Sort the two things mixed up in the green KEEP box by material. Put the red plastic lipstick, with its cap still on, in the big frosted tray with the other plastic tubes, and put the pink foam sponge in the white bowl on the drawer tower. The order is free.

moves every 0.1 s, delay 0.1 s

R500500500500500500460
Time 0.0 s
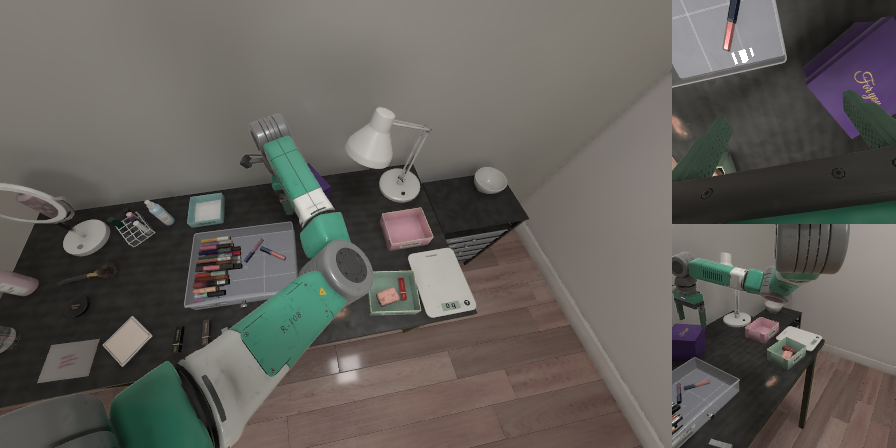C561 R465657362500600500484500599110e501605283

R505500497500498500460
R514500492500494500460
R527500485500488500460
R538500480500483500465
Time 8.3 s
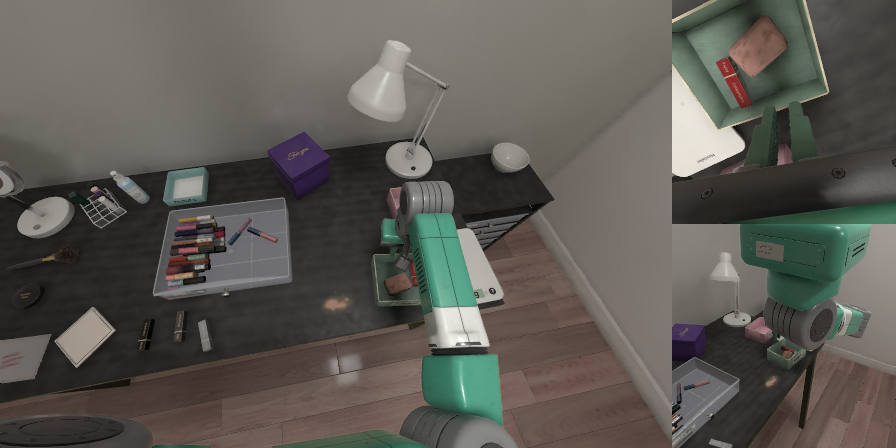C561 R541651313500600500400500509024e534591227

R539512496500493500500
R534514497500493499500
R524514497500495499500
R511510498
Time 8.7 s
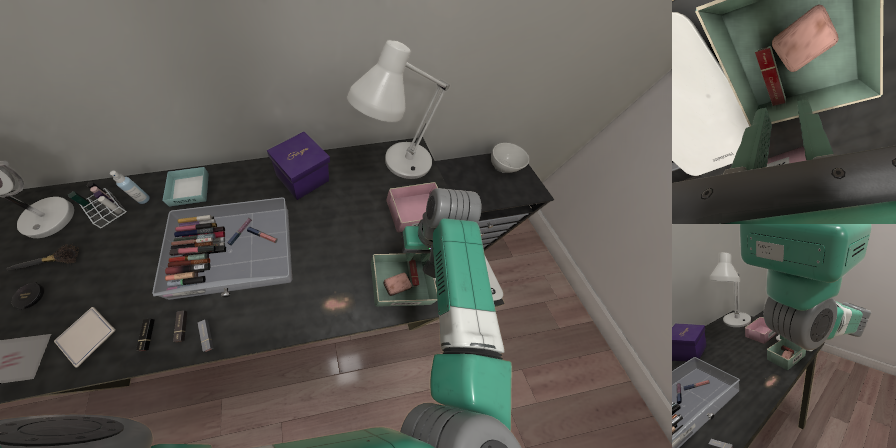C561 R555656311500600500400500500028e534590228

R504505499500499500500
hold
hold
hold
R500507500
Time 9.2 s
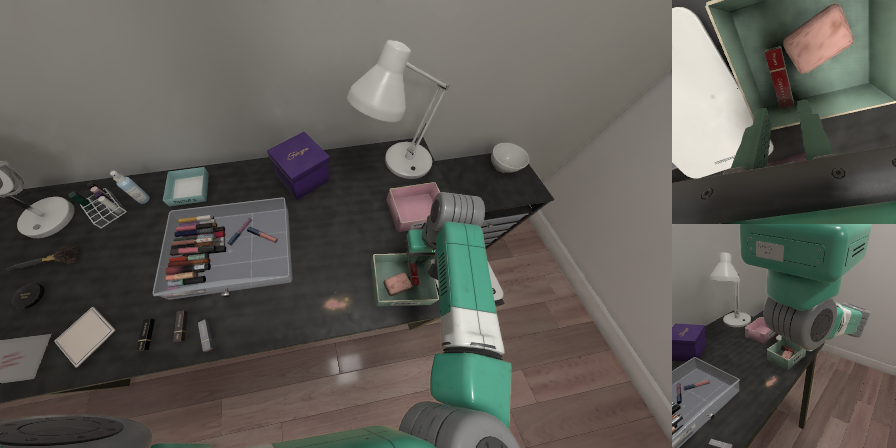C561 R556657311500600500400500499028e534591228

R501516500e498504501
R500526500e496508503
R500531500e495511503
R499529500e494512503
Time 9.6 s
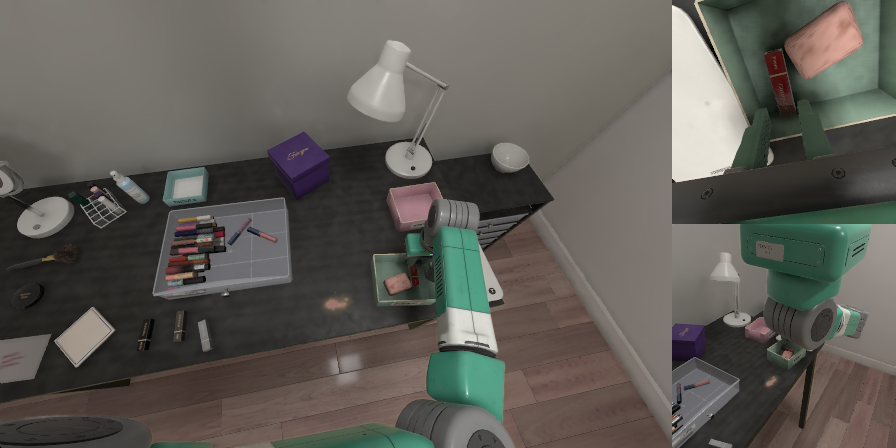C561 R556666311500600500400500499028e533593229

R500524500e495510503
R500518500e496507502
R500514500
R500508500
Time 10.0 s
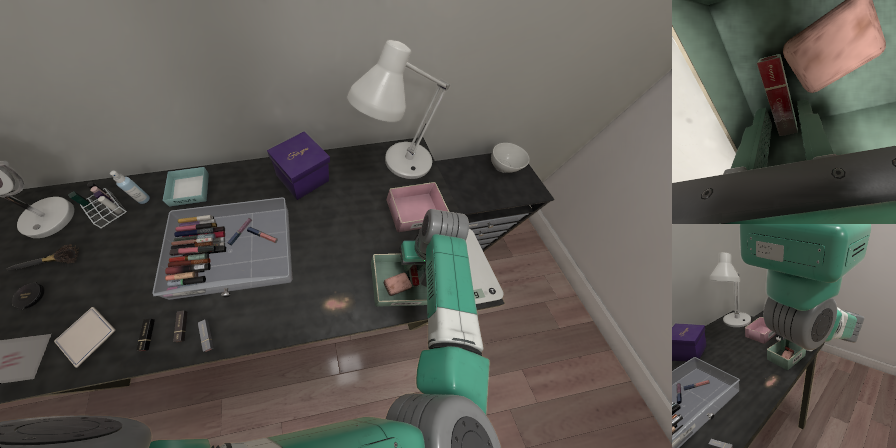C561 R556673311500600500400500499028e532596230

hold
hold
hold
R500500500500499500482
hold
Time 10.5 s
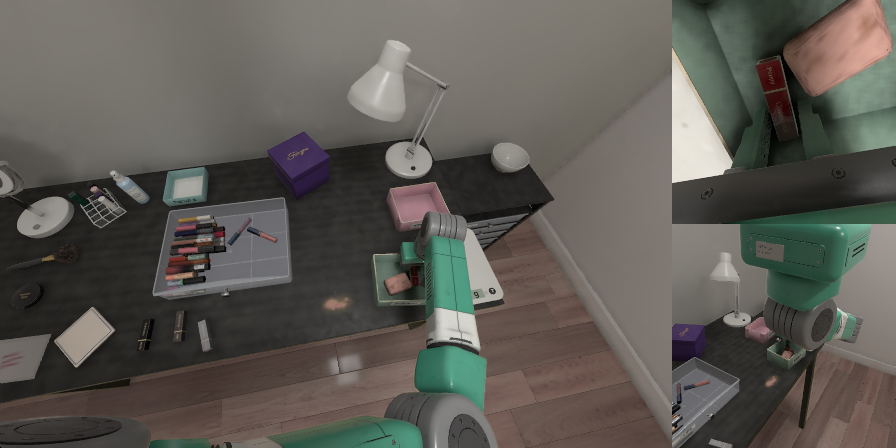C561 R556674311500600500400500499018e531597230

hold
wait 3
R500490500
R500479500
R500463500
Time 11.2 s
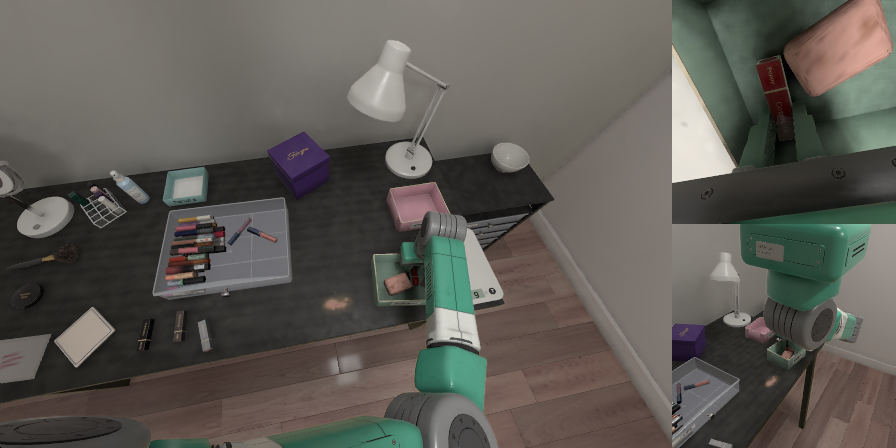C561 R556672311500600500400500498018e532596230

R497454500500501500500e509481492
R483453501500505500500e508482491
R466460503500509500500
R449473504500512501500
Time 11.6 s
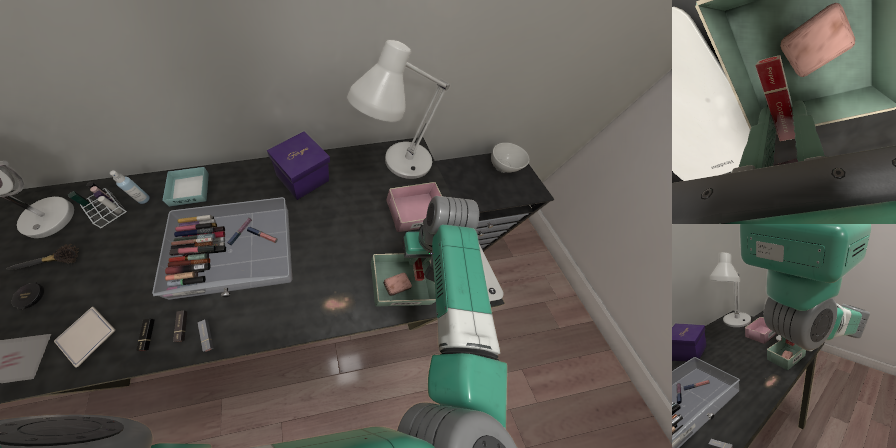C561 R552656311500600500400500502018e535590226

R441483505500512501500
R438493505500512501500e495512504
R437498506500513501500e494513508
R436500505499513501500
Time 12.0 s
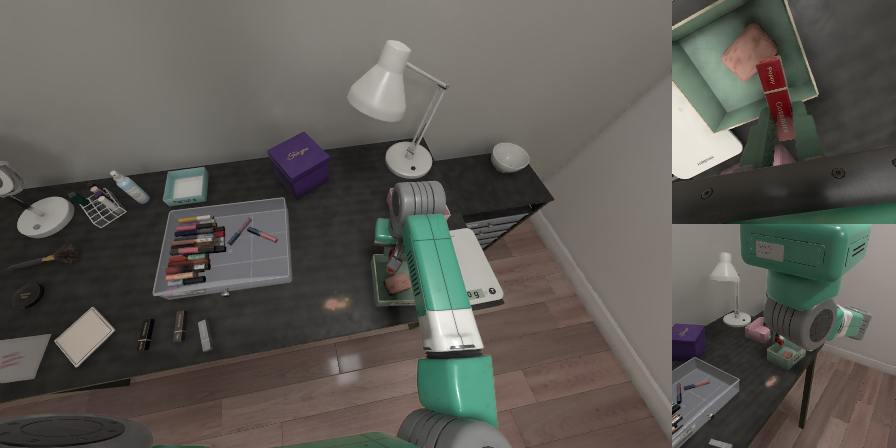C561 R534650313500600501401500516018e534592226

R436500505499513501500
R437501505500513500500
R437501506500513500500e490516521
R437501506500512500500e495504526
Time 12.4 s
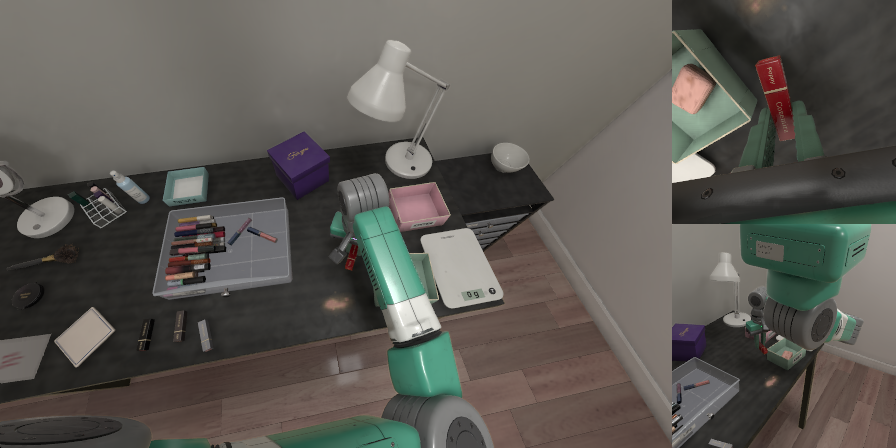C561 R507650315501600500406500535018e529601233

R437500505500512501500e495501529
R437500505500513501500e495499533
R437500505500513501500e492501536
R438501506500513500500e488503539
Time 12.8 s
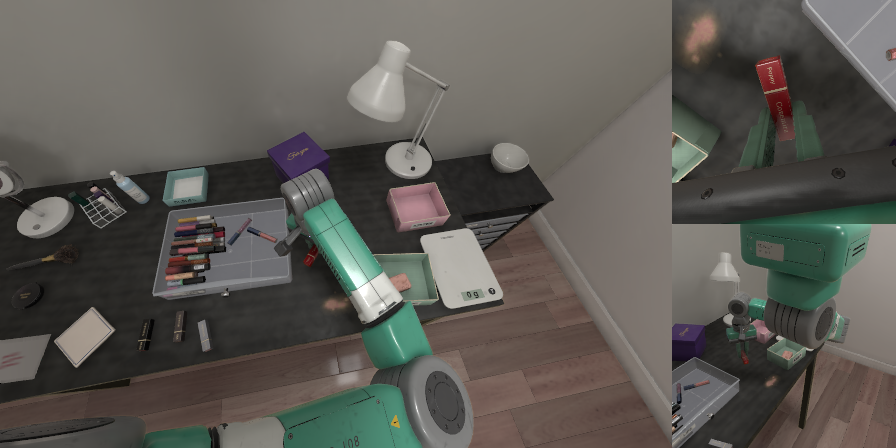C561 R483650317500600500413500550018e527600245

R438504505500513500500e487500541
R440513504500513501500e481506539
R446522505500512501500e476514532
R460535503500510501500e476523517
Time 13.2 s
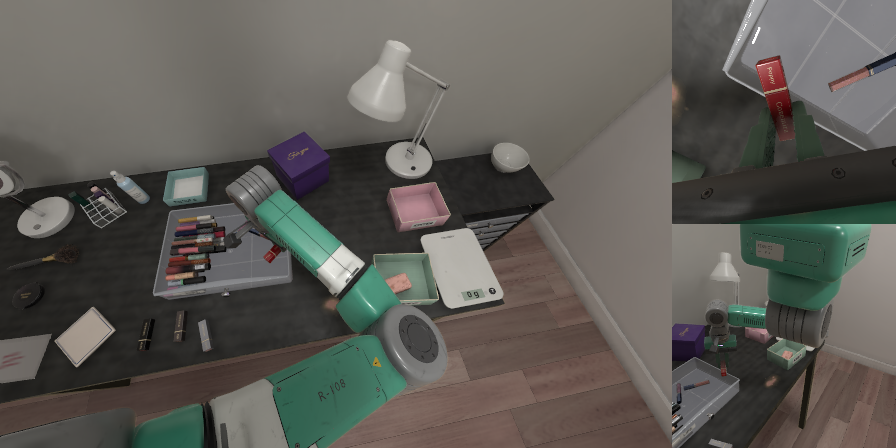C561 R460653319500600500423500564018e520603260

R473542502500507500500e480522506
R489538500501504500500e488516498
R497528500
R500515500
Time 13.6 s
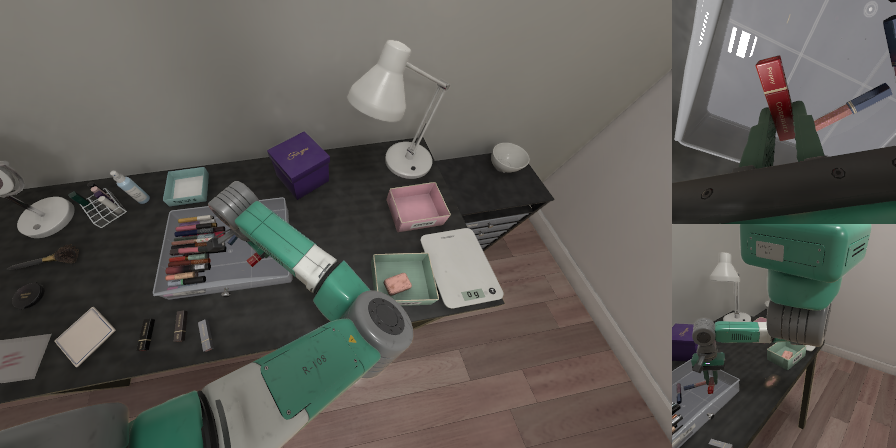C561 R450667319500600500429500570018e515610261

R501506500500500500500
hold
hold
hold
